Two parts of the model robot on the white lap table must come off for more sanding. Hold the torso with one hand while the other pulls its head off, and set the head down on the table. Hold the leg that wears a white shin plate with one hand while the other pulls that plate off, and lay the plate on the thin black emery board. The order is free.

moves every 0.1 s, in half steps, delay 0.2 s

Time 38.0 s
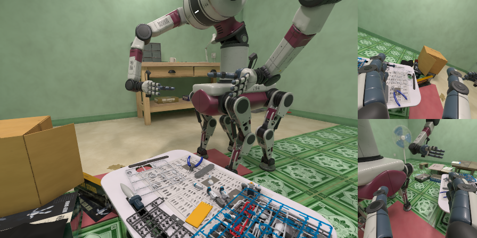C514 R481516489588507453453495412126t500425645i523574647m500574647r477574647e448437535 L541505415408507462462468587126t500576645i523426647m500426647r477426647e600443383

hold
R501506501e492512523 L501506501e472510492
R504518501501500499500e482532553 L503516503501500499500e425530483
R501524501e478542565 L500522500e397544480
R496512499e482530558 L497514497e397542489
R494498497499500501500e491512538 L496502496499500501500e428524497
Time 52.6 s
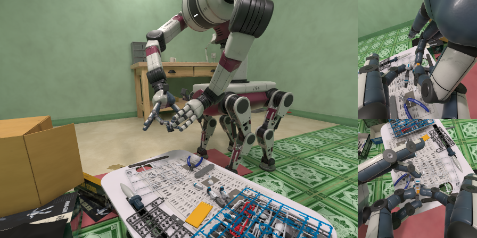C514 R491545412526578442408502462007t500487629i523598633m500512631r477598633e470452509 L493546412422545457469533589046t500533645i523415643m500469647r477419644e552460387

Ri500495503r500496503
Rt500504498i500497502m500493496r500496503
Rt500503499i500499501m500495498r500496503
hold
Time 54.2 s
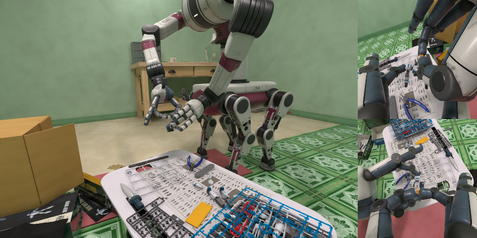C514 R489539415525578442408502462006t500487629i523591639m500511631r477590640e464444510 L493546412422545457469533589047t500533645i523415643m500469647r477419644e552460387

hold
hold
hold
R501500499e501512507
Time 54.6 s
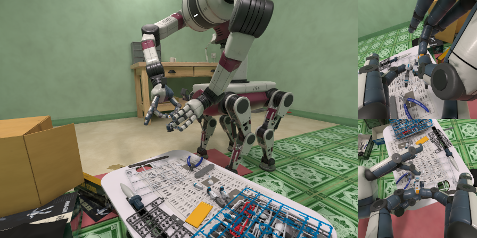C514 R489539415526578443408503462006t500487629i523591639m500511631r477590640e463444510 L493546412422545457469533589047t500533645i523415643m500469647r477419644e552460387

Re502524518
Re503530523
R499500501e503530523
R497492506e492512520 L511500491501496501500
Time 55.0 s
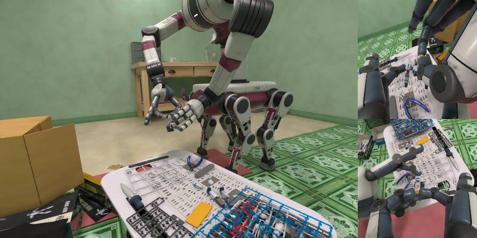C514 R490539415526578443408503462006t500487629i523591639m500511631r477590640e464447512 L493546412422545457469533589047t500533645i523415643m500469647r477419644e552460387

R496486513500502500500e479492516 L524502481501490504500
R500504520501508501500e486492511 L546506464504482507500
R506534525501514501500 L566510450506476508500
R514552525501518501500 L578514440506470508500
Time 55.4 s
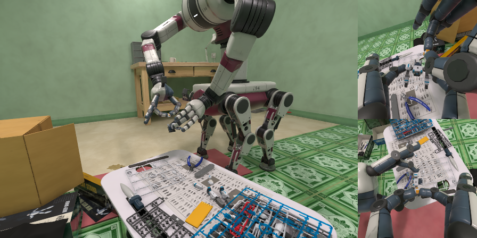C514 R489537416526578443407503462006t500487629i523591639m500511631r477590640e462449516 L495546410423545454466532588047t500533645i523415643m500469647r477419644e554460387

R513560524504520501500 L583520438507468510500
R512560522504520501500 L583526435506466511500
R512560522503518503500 L583528435506466511500
R513560524503518503500 L584530437507468510500
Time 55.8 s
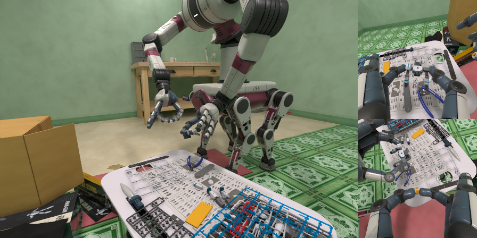C514 R491547421518579442403502474006t500487629i523591639m500511631r477590640e465455519 L511549398431543442447525581047t500533645i523415643m500469647r477419644e562461386

R512560522503518503500 L583532438507468510500
R510556518503516503500 L583534438507468510500
R509554517503514503500 L583532438507468510500e537508511
R509550517501514501500 L584532437507466510500e535506509
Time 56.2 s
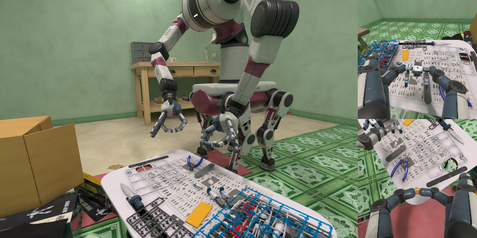C514 R493560426509581442401502487006t500487629i523591639m500511631r477590640e473466523 L529556384443541429427516567046t500533645i523415643m500469647r477419644e570463387

R509548517501512501500t500503498m500494497 L583532438507466510500e530508510
R507548515501510501500i500499500m500495497 L576538443509470508500
R504544513501510501500 L567542445507474507500
R506542514501510501500i500501499 L542550463504482504500
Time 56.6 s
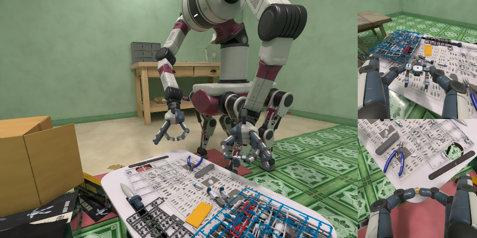C514 R495571430503582443400501497006t500487629i523591639m500511630r477590640e482473525 L547563370458541419413506548046t500533645i523415643m500469647r477419644e577465390

R506540511501508501500 L515558479
R503532506 L501550493
R501520501 L499532499501498499500
R500510500 L500516503
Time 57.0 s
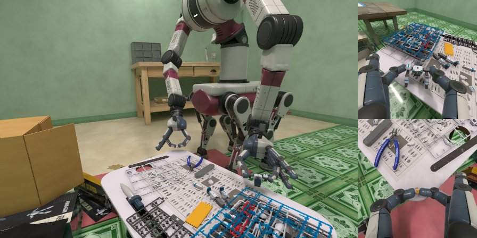C514 R496580433499583444400500503006t500487629i523586642m500511630r477590640e491477523 L556573361467542415407501537046t500533645i523415643m500469647r477419644e578471396

R500504500
hold
hold
Rt500502499m500496498 Lt500489497i500499499m500516496r500501500
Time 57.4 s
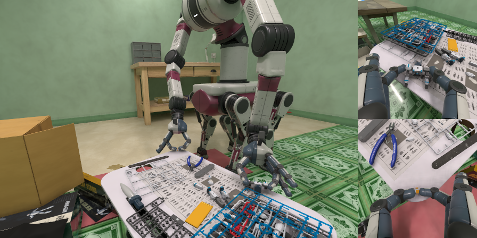C514 R496583433498583444400500503006t500487629i523587641m500511630r477590640e495477521 L556578361468542415407501536046t500533645i523415643m500469647r477419644e576474400

Rt500501499i500502499m500498499 Lt500496499i500499500m500506499
Rt500499500i500501500m500501500r500501500 Lt500501500i500499500m500499500r500499500
Rt500498500m500502500 Lt500502500i500501500m500498500r500499500
Rt500496500m500504500 Lt500503500m500497500
Rt500495500i500499501m500504500r500500501 Lt500504500i500499499m500497500
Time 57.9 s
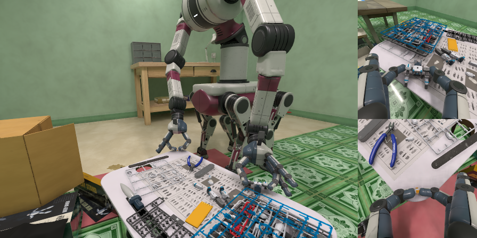C514 R496583433498583444400500504007t500486629i523587641m500511631r477589640e495477521 L556578362468543415407501536050t500535645i523413642m500467647r477419644e576474400

Rt500497500i500505497m500504500r500504497 Lt500506500i500491494m500495500r500491494
Rt500498500i500509493r500508494 Lt500504500i500482488r500488492
Ri500510493r500505496 Lt500502500i500485490r500487491
Ri500507495 Lr500487491
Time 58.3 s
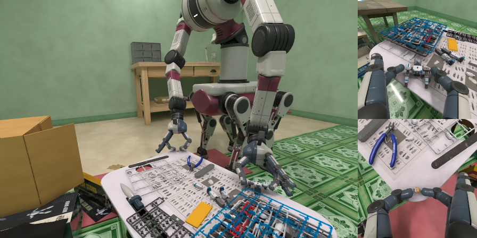C514 R496583433498583444400500504015t500482629i523589640m500516631r477591639e495477521 L556578362468543415407501536058t500539645i523416643m500463647r477415642e576474400

Rr500508493 L500498500i500491492r500490493
R501492504i500508493r500509493 L500490500i500493494r500494495
R500478508 L500480503i500496497r500498498
R499462513i500504497r500506495e458508549 L501466504i500496496r500499499
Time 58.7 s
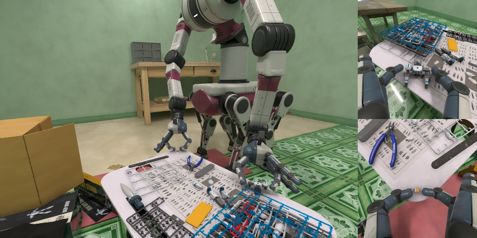C514 R496583433498583444400500504017t500482629i523596635m500516631r477595636e495477521 L556577362468543415407501536060t500540645i523403634m500462647r477399631e576474400

R500452514i500504496 L503454506i500497497r500496496
R500454514 L503456506r500496496
R500466511 L501468504
R500482506 L500484503r500496496
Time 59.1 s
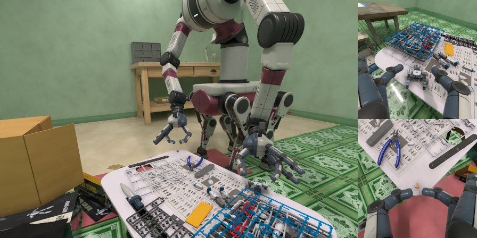C514 R496574436498583444400500504017t500482629i523600631m500517631r477603629e487478530 L557569363468543415407501536060t500540645i523398630m500462647r477400632e578468394

Ri500501499 L500494500r500496496
hold
hold
hold
Lt500505501m500495501
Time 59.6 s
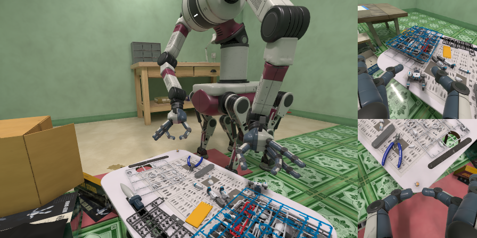C514 R496571437498583444400500504017t500482629i523602629m500517631r477603629e483478534 L557566363468543415407501536060t500540645i523398629m500462647r477400632e579465390

Lt500513503m500484502
Lt500527502m500473501r500497497
Lt500530499m500471498r500498498
Lt500522498m500480498
Lm500490498
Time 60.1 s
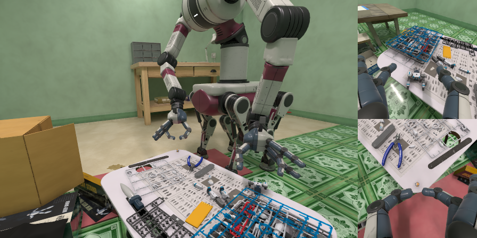C514 R496571437498583444400500504017t500482629i523602629m500517631r477603629e483478534 L557566363468543415407501536099t500558648i523398629m500441649r477401632e579465391

Lt500507498
Lt500503499r500497498
Lt500502499
Rt500495506m500505505 Lr500496496
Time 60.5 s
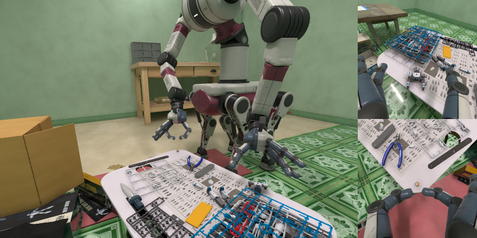C514 R496571437498583444400500504017t500482629i523602629m500517631r477603629e483478534 L557566363468543415407501536126t500574646i523398629m500426647r477402633e579465391

Rt500479516m500522515
Rt500460518m500542517
Rt500451510m500547509
Rt500462502m500531502
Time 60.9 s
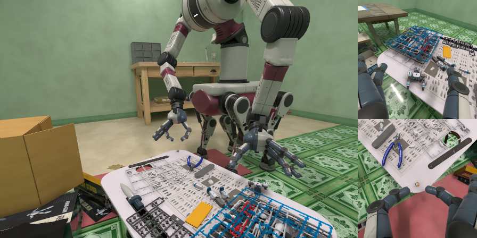C514 R496571437498583444400500504042t500471640i523602629m500530642r477603629e483478534 L557566363468543415407501536126t500575645i523398629m500426647r477398630e579465391

Rm500518497
Rt500490497m500508498
hold
Rt500501499m500497500 Lt500497500m500503500
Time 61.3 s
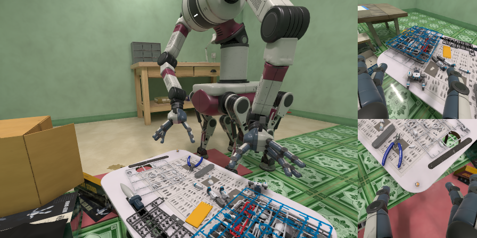C514 R496571437498583444400500504126t500427646i523602629m500571647r477603629e483478534 L557566363468543415407501536126t500575645i523398629m500426647r477397629e579465391

R499496501t500510499m500488500 L499500499500504497500t500488500m500512500
R496492501499498501500t500511500m500488500 L497498497499510493500t500488500m500512500
R492486500499494501500t500510500m500489500 L494496497497518489500t500490500m500511500
R492482500497490500500t500508500m500489500 L491494497498524484500t500492499m500511499
